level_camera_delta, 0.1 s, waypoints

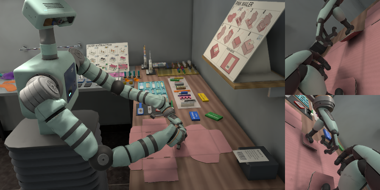R 153 653 919, 17 94 29, 49 -34 80, 28, tips 13 11 91, 13 68 91, 5 37 63. L 155 674 1013, 21 94 -26, -59 34 73, 28, tips 13 -12 91, 13 -68 91, 5 -37 62. Base. Camera 688, -2 40 92, 100 6 0

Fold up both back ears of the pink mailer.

R502516510500510499501t500499500i500502501m500500500 L500500502500500500502t500502501i500500500m500500500 B500500499
